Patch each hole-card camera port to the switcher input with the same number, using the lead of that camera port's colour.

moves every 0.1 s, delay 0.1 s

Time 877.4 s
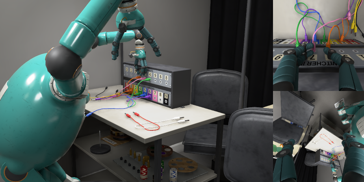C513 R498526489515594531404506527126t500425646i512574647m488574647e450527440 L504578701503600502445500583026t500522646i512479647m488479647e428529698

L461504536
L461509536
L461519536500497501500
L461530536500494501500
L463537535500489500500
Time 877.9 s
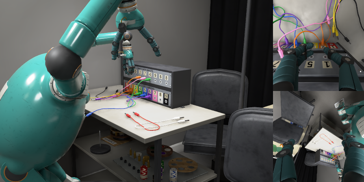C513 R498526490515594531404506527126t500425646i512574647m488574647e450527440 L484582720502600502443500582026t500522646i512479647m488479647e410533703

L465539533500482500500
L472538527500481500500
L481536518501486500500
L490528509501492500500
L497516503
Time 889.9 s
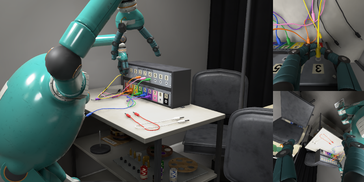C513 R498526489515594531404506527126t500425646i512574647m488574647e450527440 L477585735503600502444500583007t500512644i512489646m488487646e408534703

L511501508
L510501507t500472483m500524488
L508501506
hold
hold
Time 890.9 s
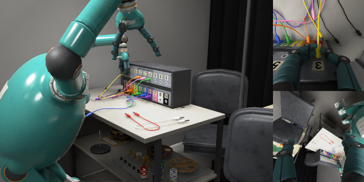C513 R498526490515594531404506527126t500425646i512574647m488574647e450527440 L479585737503600502445500583006t500512644i512489646m488487646e410534703

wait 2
Lt500480489i500516492m500518492
Lt500495497i500503498m500505497
Lt500506501i500494500m500496500
Lt500507502i500492501m500495501
Lt500507502i500493501m500495501
Lt500505501i500494501m500495501
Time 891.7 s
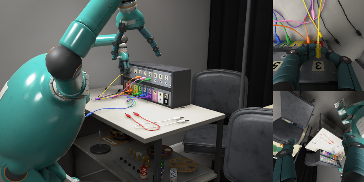C513 R498526490515594531404506527126t500425646i512574647m488574647e450527440 L479586737503600502444500583012t500515644i512487646m488485646e409534703

L500499499i500497500m500497500
L499498499
L498495499
L495491498
L490487500498498498500
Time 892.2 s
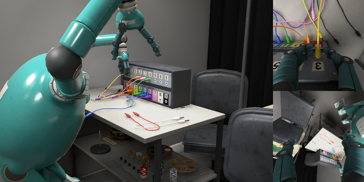C513 R498526490515594531404506527126t500425646i512574647m488574647e450527440 L478585736503600502444500583024t500521646i512480646m488480647e409534703

L484486503496496497500
L477490509493493495500
L471496513491490493500
L470507513490488492500
L474517511490488491500
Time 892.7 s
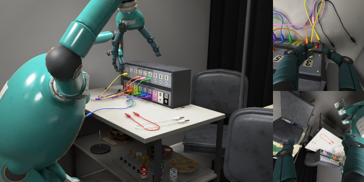C513 R498526490515594531404506527126t500425646i512574647m488574647e450527440 L468579739511599493437512576024t500521646i512480646m488480647e399534703

L486526506490489491500
L497533501491490492500
L507540500492491494500
L514544500494493495500
L517541496497496497500
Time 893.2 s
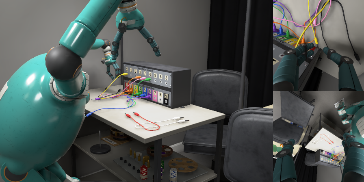C513 R498526490515594531404506527126t500425646i512574647m488574647e450527440 L463594741528594480426535558024t500521646i512480646m488480647e391537703

L517533492
L514523492
L510516493
L505509496
hold
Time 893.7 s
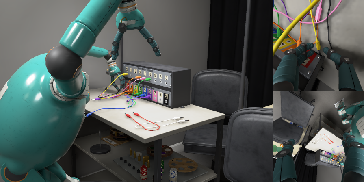C513 R498526490515594531404506527126t500425646i512574647m488574647e450527440 L471611738532592478425539554024t500521646i512480646m488480647e397539704

hold
L501502500
L503504498499499500500
L504507497498499501500
L504509497497499502500
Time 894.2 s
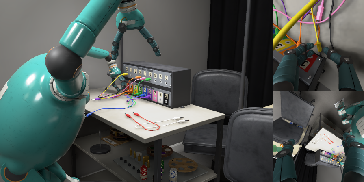C513 R498526490515594531404506527126t500425646i512574647m488574647e450527440 L473613737532592477424539553024t500521646i512480646m488480647e398539705

L504510497497499502500
L504509497498498501500
L503506497498499501500e507498499
L502504498t500495500i500504500m500505500
L500502500t500494499i500505500
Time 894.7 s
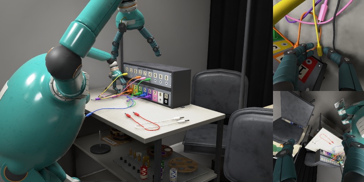C513 R498526490515594531404506527126t500425646i512574647m488574647e450527440 L474617735530592473422539549024t500521646i512480646m488480647e402540705

Lt500494499m500506499
L498501501t500494500i500505500m500506500
Li500505500m500505500
L500500500t500495500i500505500m500505500
Lt500495500i500505500m500506500
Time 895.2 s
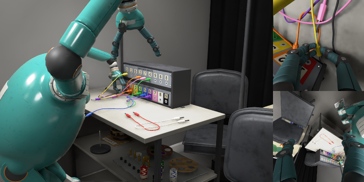C513 R498526490515594531404506527126t500425646i512574647m488574647e450527440 L474618736529592473422539549008t500513646i512487647m488488647e403540705

L500500500500499500500t500504500i500497500m500496500
L499501500501499501500t500507499i500494500m500494499
L498502501503498503500t500507499m500494499
L496503502506496506500t500503500i500497500m500497500
L493503503509494509500
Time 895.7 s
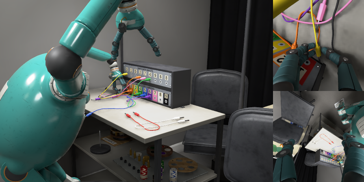C513 R498526490515594531404506527126t500425646i512574647m488574647e450527440 L473618736527594477420535549016t500517645i512484647m488483647e402540705

L490502503511493511500t500502501
L489502504512492512500m500501500
L489502504512492512500t500503501
L490502504511493511500
L493501502508495507500t500501500m500502499
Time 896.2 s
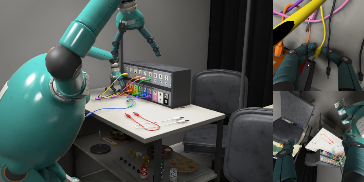C513 R498526490515594531404506527126t500425646i512574647m488574647e450527440 L467619738509600500409508541018t500518646i512483647m488483647e399538704

L496501501505497504500
L498501501503499503500t500499500m500503499
Lt500499500m500501500
Lt500499500i500501500
hold
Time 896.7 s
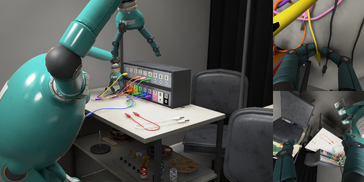C513 R498526490515594531404506527126t500425646i512574647m488574647e450527440 L466619739503600506408501538017t500518646i512483647m488484646e400538704

hold
L502500503501503500500t500502500i500498500m500497500
L503500507501507499500
L505500510501509499500
L505500511501510499500
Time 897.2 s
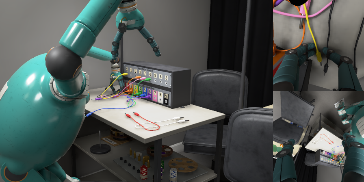C513 R498526490515594531404506527126t500425646i512574647m488574647e450527440 L467619741505600506410502545020t500519646i512482647m488482646e400538704

L504500509500508499500
L502500505500505499500
hold
hold
hold
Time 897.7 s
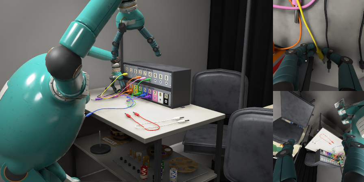C513 R498526490515594531404506527126t500425646i512574647m488574647e450527440 L468619744507600506416503553021t500520646i512482647m488481646e402539705

Lt500495500i500505500m500505500
hold
Lt500495500i500505500m500505500
Lt500494500i500506500m500505500
Lt500495500i500506500m500505500
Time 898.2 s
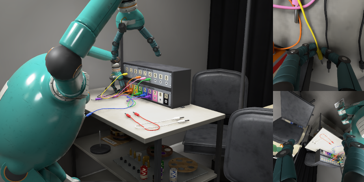C513 R498526490515594531404506527126t500425646i512574647m488574647e450527440 L468619744507600506415503553011t500515646i512486647m488486647e402539705

Lt500497500i500506500m500505500
Lt500500499i500506500m500500499
Li500507499m500499499
Li500507499
Li500507499
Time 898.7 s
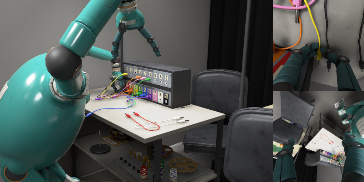C513 R498526490515594531404506527126t500425646i512574647m488574647e450527440 L468619744507600506415503553005t500513646i512494647m488488646e402539705

Lt500493498i500505498m500504499
Lt500481491i500513492m500514494
Lt500471483i500521486m500522489
Lt500470481i500523485m500524488
Li500523486m500523489
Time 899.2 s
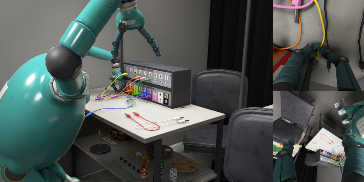C513 R498526490515594531404506527126t500425646i512574647m488574647e450527440 L468619744507600506415503553000t500510644i512497646m488490645e402539705

Lt500475485i500520488m500520491
Lt500479489i500517491m500516493
Lt500482491i500514493m500513495
Lt500486493i500511494m500510496
Lt500490496i500508496m500507498
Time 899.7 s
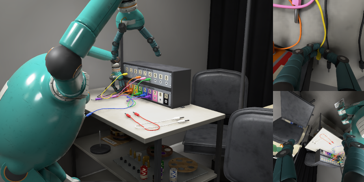C513 R498526490515594531404506527126t500425646i512574647m488574647e450527440 L468619744508600506416503553000t500510644i512497646m488490645e402539705

Lt500494498i500505498m500504499
L499501500t500496499i500503499m500503500
Lt500495498i500504498m500504499
L500501500t500493497i500506497m500505498
Li500507497m500506498
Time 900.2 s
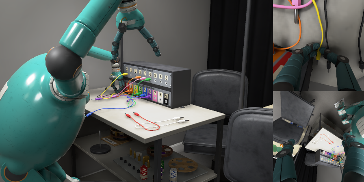C513 R498526490515594531404506527126t500425646i512574647m488574647e450527440 L468619744508600506415503553002t500511645i512496647m488489647e402539705

Lt500492497m500507498
Lt500491496i500508496m500507497
L498501501500499500500
L496501502500496500500t500489496i500509496m500508497
L491501503500493501500
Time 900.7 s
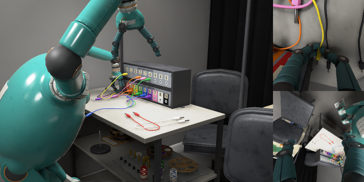C513 R498526490515594531404506527126t500425646i512574647m488574647e450527440 L468619744508600506415503552001t500511645i512496647m488489646e402539705

L487501505500490501500t500488494i500510495m500510496
L484501506500487501500t500487494i500511495
L482501506499486502500
L484501506499487502500t500493497i500507497m500506498
L487501506500488501500t500496498i500505498m500504499
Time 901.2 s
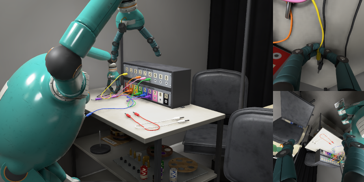C513 R498526490515594531404506527126t500425646i512574647m488574647e450527440 L460619747504600507406501533001t500510645i512496647m488489646e398539704

L491501504500492501500
L495501502500496501500t500494498
Lt500498499i500500499m500501499
L499501500t500506500i500491500m500495500
L499501500t500511500i500484500m500491500
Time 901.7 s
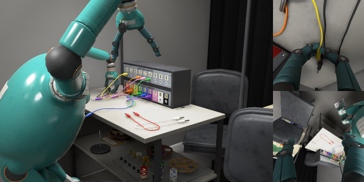C513 R498526489515594531404506527126t500425646i512574647m488574647e450527440 L457619748502600507403500523003t500511645i512495647m488488646e396539704

Lt500511500i500484500m500491500
Li500486500
Lt500502500i500489500
Li500492500m500499500
hold
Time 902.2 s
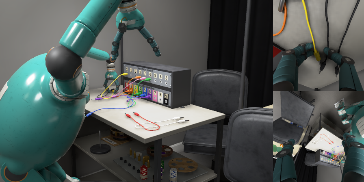C513 R498526490515594531404506527126t500425646i512574647m488574647e450527440 L457620748502600507403500523027t500522645i512477646m488479646e396539704

hold
L505500501500490500500i500500501
L509500503500482500500i500501501
L507500506500487500500i500502501
L503500509i500502501
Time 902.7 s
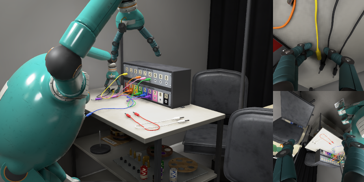C513 R498526490515594531404506527126t500425646i512574647m488574647e450527440 L459619749500600507400500508028t500522645i512475646m488479646e399539705

L500500509
L499501508i500502500
Li500502500
Li500502500
Li500502500
